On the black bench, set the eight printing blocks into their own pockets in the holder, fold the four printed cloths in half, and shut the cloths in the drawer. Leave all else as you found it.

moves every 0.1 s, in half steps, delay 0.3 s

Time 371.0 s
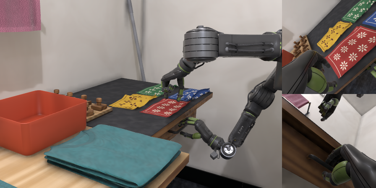C516 R551628573416521550482402510019t515530625i521564626m504564626r488565622l472567609e641590578 L535584550500600500577500437026t515481625i515425626m507456575r490460566l479461560e544520459

Rt500505500i500498499m500494500r500499500l500494500
Rt500502500i500498499m500499500r500499500l500493500
Rt501515494i499488496m500496497r500497499l500494500
Rt503529486i499479492m501491495r500495498
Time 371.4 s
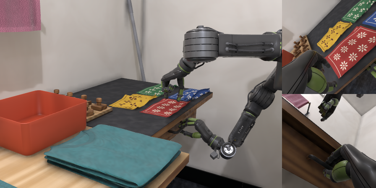C516 R551628573416520550482402510008t515536625i521558627m504559626r488560622l472560609e641590578 L535584550500600500577500437026t515481625i515425626m507456575r490460566l479461560e544520459

Rt505538478i498474488m501487494r501493497
Rl501497499
hold
hold
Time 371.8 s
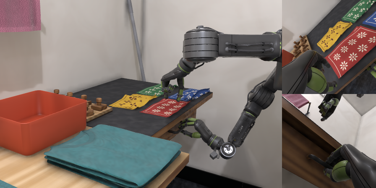C516 R550628573416520550482402510003t516539624i523556626m504558625r487559622l472554610e641590578 L535584550500600500577500437026t515481625i515425626m507456575r490460566l479461560e544520459

Rr500495498
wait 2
R506500497
R509500495
R513498493e516508504
R517498490496498500500e522512505
R520498488e520510504
R524500487i497475488l502496499e516510502
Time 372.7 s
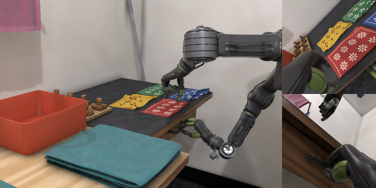C516 R550628573416520551482402509002t516539624i523556626m505557625r487559621l472554610e640590578 L535584550500600500577500437026t515481625i515425626m507456575r490460566l479461560e544520459

R524500485e518510502
R524498485e518510502
R524498487e518510502
R524498487e520508500
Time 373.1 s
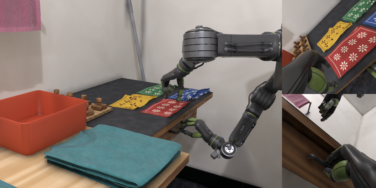C516 R551628572416521550481402510003t516539624i522556626m505557626r487559621l472554610e643592579 L535584550500600500577500437026t515481625i515425626m507456575r490460566l479461560e544520459

R522498488
hold
R515498492
hold
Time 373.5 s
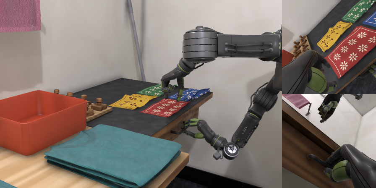C516 R554628571416522550481402510003t516539624i520556626m505557626r487559621l472553610e646593579 L535584550500600500577500437026t515481625i515425626m507456575r490460566l479461560e544520459

hold
R522498488496500500500
R530498483494500497500
R539498478495498495500t505537478i499475488l501497499
R543496475493498495500
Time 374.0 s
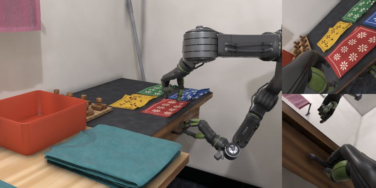C516 R554628571416522550481402510003t516539624i520556626m505557626r487559621l472553610e647594579 L535584550500600500577500437026t515481625i515425626m507456575r490460566l479461560e544520459

R548496471493500493500
R550496470491500491500
R550496470491498491500
R550496470491498491500
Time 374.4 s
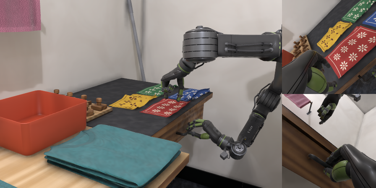C516 R560628567418527549476404513003t516539624i522556626m505557626r487559621l472553610e651595583 L535584550500600500577500437026t515481625i515425626m507456575r490460566l479461560e544520459

R550498470491498493500
R550498470491498493500
R548498469493498491500
R550498470491498491500
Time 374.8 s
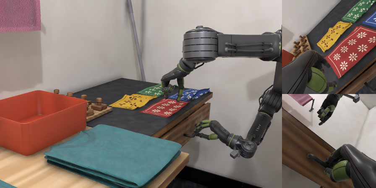C516 R568628563420536548469407518003t516539624i522556626m505557626r487559621l472553610e658597586 L535584550500600500577500437026t515481625i515425626m507456575r490460566l479461560e544520459

R550496470491498493500
R550498468493498493500
R550498468493498493500
R550498468493498493500
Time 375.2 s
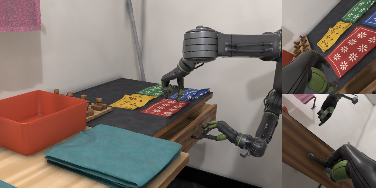C516 R576628558423543547463410521003t516539624i522556626m505557626r487559621l472552610e664598587 L535584550500600500577500437026t515481625i515425626m507456575r490460566l479461560e544520459

R550498468493498493500
R548498469493498495500e523504497
R546498471493498495500e520502498
R542498473493498495500
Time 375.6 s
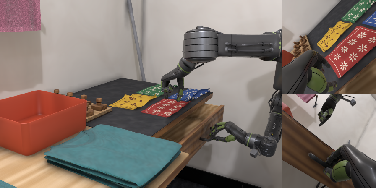C516 R584628554426548546458412524003t516539624i522556626m505557626r487559621l472552609e669599586 L535584550500600500577500437026t515481625i515425626m507456575r490460566l479461560e544520459

R535498476493498495500
R531498479
hold
hold
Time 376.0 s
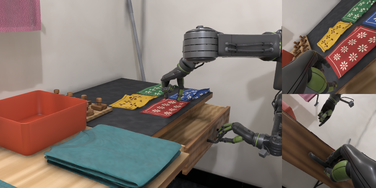C516 R591628550428552545455415526003t516539624i522556626m505557626r487559621l472552609e673600585 L535584550500600500577500437026t515481625i515425626m507456575r490460566l479461560e544520459

hold
R515498490t505538478i498475488r501496499l502499499
R520498486494496499500
R522498485
R524498485494498497500
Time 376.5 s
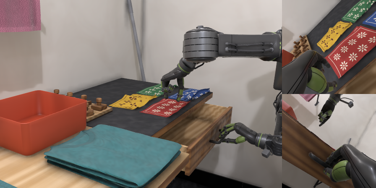C516 R592628549428553545454415526003t516539624i522556626m505557626r487559621l472552609e674600585 L535584550500600500577500437026t515481625i515425626m507456575r490460566l479461560e544520459

R524498483
R524498485
R522498485494498499500
R522498485
